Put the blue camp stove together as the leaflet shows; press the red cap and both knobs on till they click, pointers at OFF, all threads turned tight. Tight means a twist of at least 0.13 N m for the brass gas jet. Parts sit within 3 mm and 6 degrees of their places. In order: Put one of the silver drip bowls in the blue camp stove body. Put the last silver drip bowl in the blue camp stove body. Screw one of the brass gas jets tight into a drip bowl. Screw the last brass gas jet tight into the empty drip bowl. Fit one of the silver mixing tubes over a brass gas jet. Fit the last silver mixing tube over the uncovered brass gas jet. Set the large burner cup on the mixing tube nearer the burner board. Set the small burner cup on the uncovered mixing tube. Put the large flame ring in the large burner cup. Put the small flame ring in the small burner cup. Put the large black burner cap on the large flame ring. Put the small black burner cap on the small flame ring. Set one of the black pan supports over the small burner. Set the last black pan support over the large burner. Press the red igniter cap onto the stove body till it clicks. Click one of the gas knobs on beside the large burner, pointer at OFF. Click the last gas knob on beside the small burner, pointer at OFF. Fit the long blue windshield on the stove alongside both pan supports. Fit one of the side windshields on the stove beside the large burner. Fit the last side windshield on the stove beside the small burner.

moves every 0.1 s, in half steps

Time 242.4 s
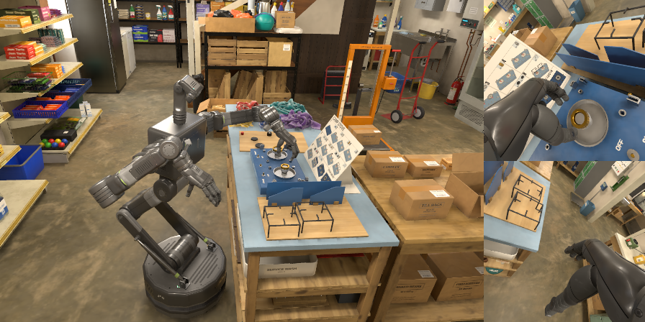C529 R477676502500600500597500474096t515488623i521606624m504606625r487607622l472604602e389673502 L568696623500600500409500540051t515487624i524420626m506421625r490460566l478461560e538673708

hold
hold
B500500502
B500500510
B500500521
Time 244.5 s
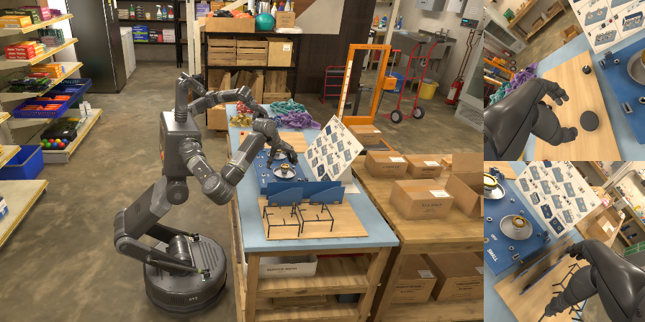C529 R554676571500600500588500547096t515488623i521606624m504606625r487607622l472604602e489673510 L538696722500600500406500467051t515487624i524420626m506421625r490460566l478461560e459673763

B500501519
hold
L498498501
hold
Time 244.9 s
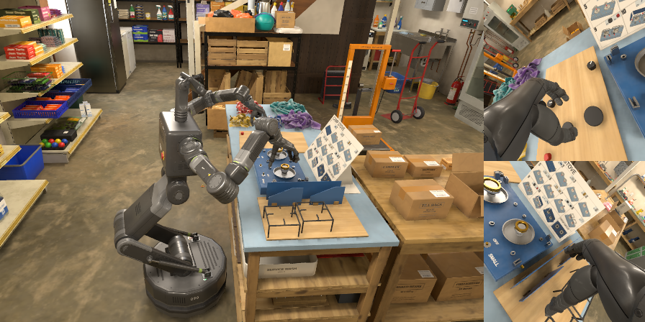C529 R556676574500600500587500549096t515488623i521606624m504606625r487607622l472604602e494673513 L536696725500600500406500465051t515487624i524420626m506421625r490460566l478461560e455673764

hold
hold
hold
L498500501m500499500
L508510498t500506500i500494500m500493500
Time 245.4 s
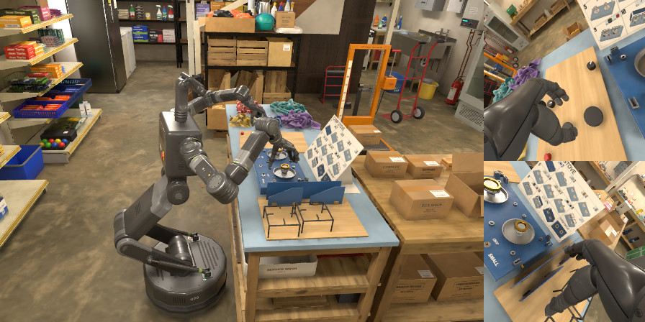C529 R556676574500600500587500549096t515488623i521606624m504606625r487607622l472604602e493673513 L536696725500600500406500465051t515487624i524420626m506421625r490460566l478461560e455673764

L515526493t500511500i500489500m500489500
L519554493
L516578495500498500500
L511594498
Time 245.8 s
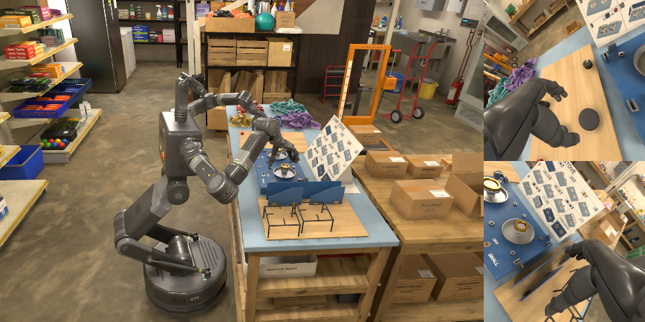C529 R556676574500600500587500549096t515488623i521606624m504606625r487607622l472604602e493673513 L540706723499600500406500465072t515497625i524409626m506410625r490460566l478461560e457677763

L504592500499498498500
L500570500
L497544499e494514501
L497520499
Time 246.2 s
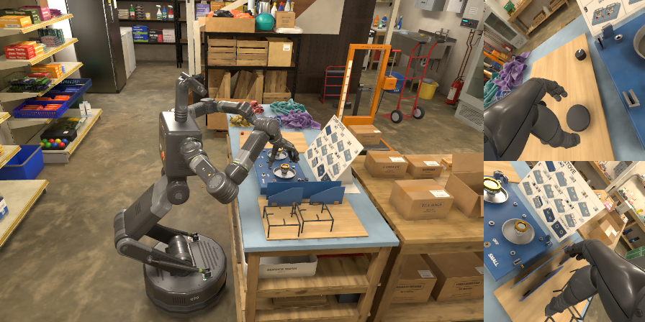C529 R556676574500600500587500549096t515488623i521606624m504606625r487607622l472604602e493673513 L541720723500600500407500464073t515498624i524409626m506410625r490460566l478461560e456684763

hold
hold
hold
L498510504
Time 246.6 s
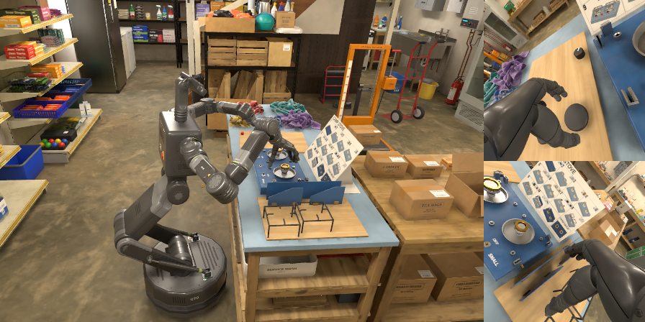C529 R556676574500600500587500549096t515488623i521606624m504606625r487607622l472604602e493672513 L541721723500600500407500464073t515498624i524409626m506410625r490460566l478461560e456684764

L498524504
L498536504
L498538501t500497500i500501500m500503501
L498532501t500492500i500507500m500508501
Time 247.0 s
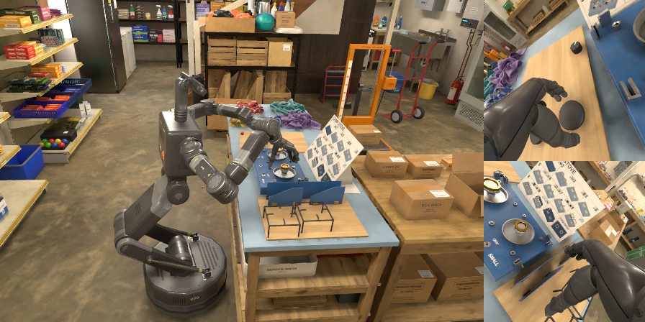C529 R556676574500600500587500549096t515488623i521606624m504606625r487607622l472604602e493672513 L541728723500600500407500464071t515496624i524410626m506411625r490460566l478461560e455687764

L498522501t500489500i500510500m500510500
L498510501t500496500i500510500m500505500
Lt500496500i500504500m500504500
Lt500499500i499500500m500502500
Lt501491500i499503500m500505499r500500498l501499498
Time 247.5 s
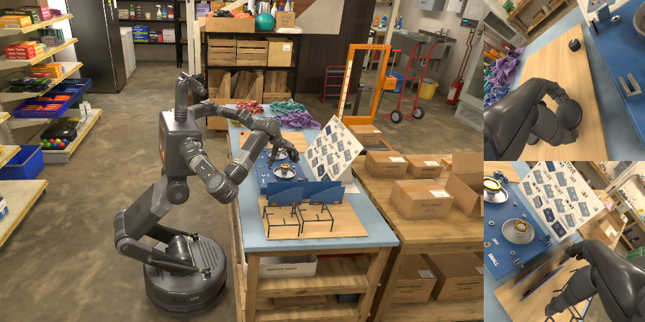C529 R556676574500600500587500549096t515488623i521606624m504606625r487607622l472604602e493672513 L541731723500600500407500464056t515489625i524417626m506418626r490460566l478461560e455688764

Lt501485498i499507499m500507498r500500497
Lt501483498i499508499m500508498l501499497
Lt501482498i499510499m500510498r500500497
L498494501r500500497l501500498
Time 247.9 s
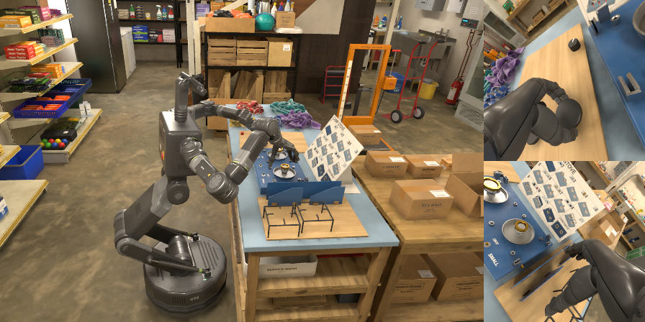C529 R556676574500600500587500549096t515488623i521606624m504606625r487607622l472604602e493672513 L541731723500600500407500464053t515487624i524418625m506419625r490460563l479460557e455688764

L498484501m500510498l500500498
L501464495r500500497l500500498
L507442484t501484498i500508499m500509498l500500498
L517428462t501485498r500499497l500499498
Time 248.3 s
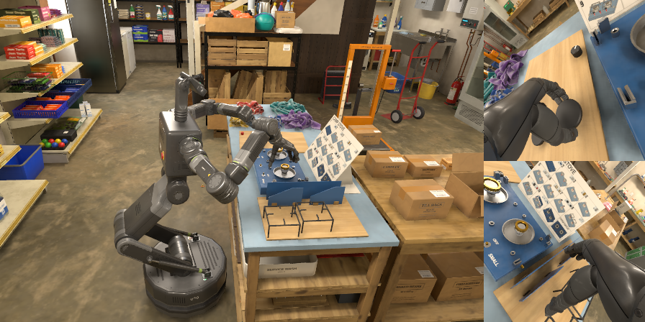C529 R556676574500600500587500549096t515488623i521606624m504606625r487607622l472604602e493672513 L542723721500600500407500464053t515488625i524419625m506420625r490460560l479460554e457686763

L526426435t501486498i500507499m500508498r500499497l500499498e564462466
L535430411m500507499l500499498e581460449
L540440399r500499498l500499498e588464436
L542446395t501486499e585468428
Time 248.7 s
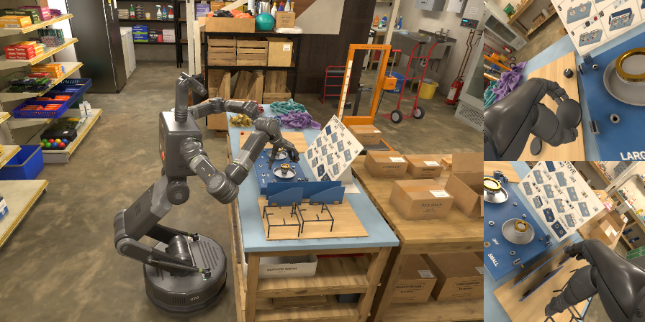C529 R556676574500600500587500549096t515488623i521606624m504606625r487607622l472604602e493673513 L549711703500600500407500464053t515488624i524419625m506420625r490459557l478459551e471679754

L542450395r500499499e579468422
L543450397e576466413
L543452397e568466408
L539468405r500498499e559476411
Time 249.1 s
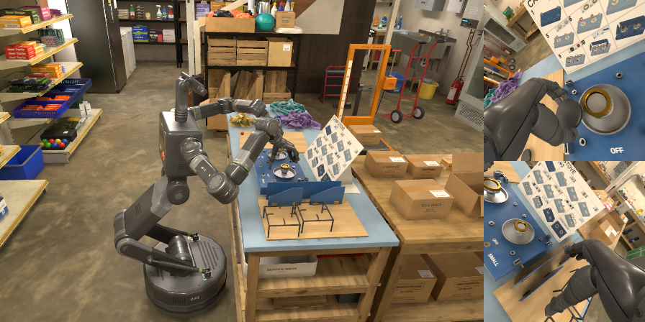C529 R556676574500600500587500549096t515488623i521606624m504606625r487607622l472604602e493673513 L558702683500600500407500464054t515488624i524419625m506420625r490458556l478458551e486673737

L531490416e545488424
L522510443e529500448
L512522469
L502520492
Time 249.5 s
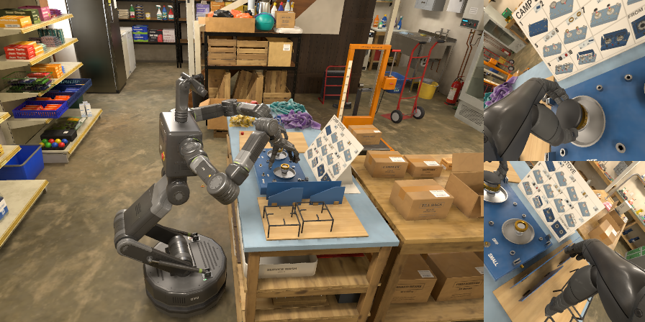C529 R556676574500600500587500549096t515488623i521606624m504606625r487607622l472604602e494673513 L563704672500600500407500464054t515488624i524419625m506420625r490457555l478458551e493672726

L497512499
hold
hold
hold
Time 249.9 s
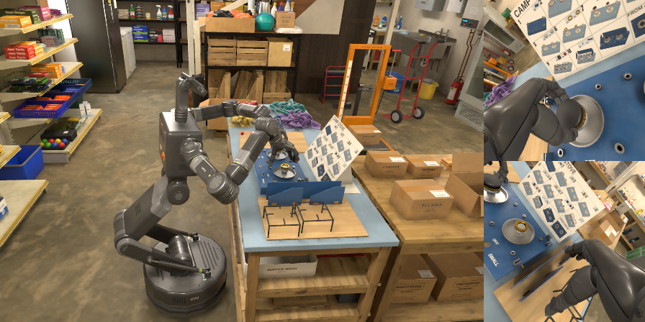C529 R556676574500600500587500549096t515488623i521606624m504606625r487607622l472604602e494673513 L563705672500600500407500464054t515488624i524419625m506420625r490457555l478458551e493673726

hold
L499498503
L500502504
L499506503
L497508502
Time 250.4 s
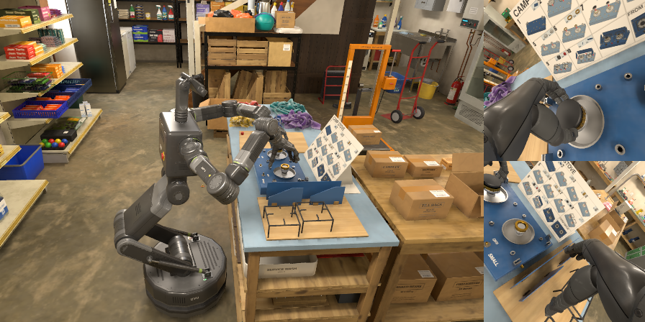C529 R556676574500600500587500549096t515488623i521606624m504606625r487607622l472604602e494673513 L563706672500600500407500464054t515488624i524419625m506420625r490457555l478458551e493674726

L497508502
L497508502
L498510501
L498496501
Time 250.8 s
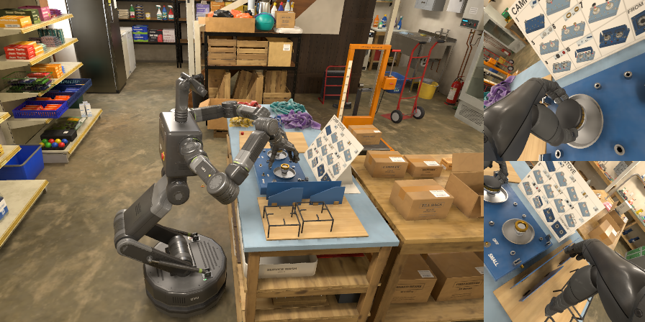C529 R556676574500600500587500549096t515488623i521606624m504606625r487607622l472604602e494673513 L563708672500600500407500464054t515488624i524419625m506420625r490457555l478458551e493675727

L497496502
hold
hold
hold
hold
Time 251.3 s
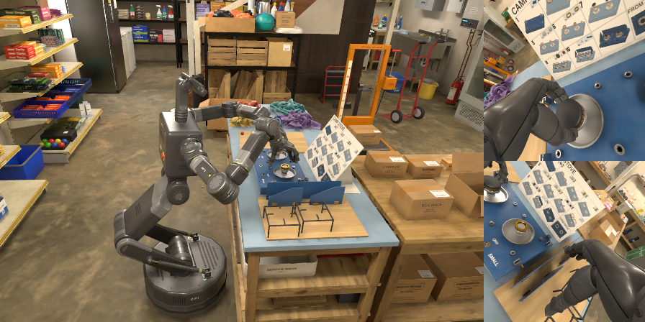C529 R556676574500600500587500549096t515488623i521606624m504606625r487607622l472604602e494673513 L563708673500600500407500464054t515488625i524419625m506420625r490457555l478458551e493675727

Li499506500
L498498501t500493500i500503500m500503500
Lt500501500i500500499m500499500
Li500499500
Lt500501500i500498500m500498500
Lt500502500i500498500m500498500
Lt500503500i500497500m500497500
Lt500505500i500495500m500495500r500501502l500501501
Lt500503500r500502506l501502505
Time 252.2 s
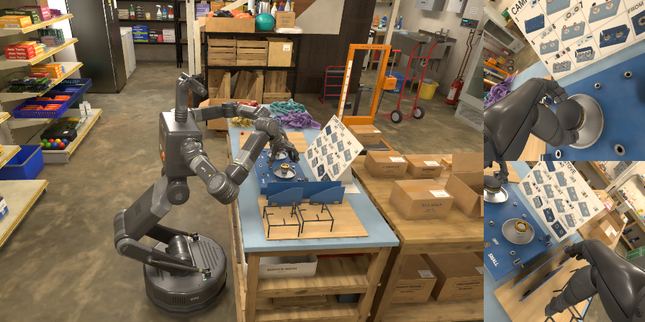C529 R556676574500600500587500549096t515488623i521606624m504606625r487607622l472604602e494673513 L563708673500600500407500464063t515493625i524414625m506415625r490457556l478459551e493675727

Lm500497500r500502504l500501504
Li499500500r500502506l500501503
Lr500501505l501502503
hold
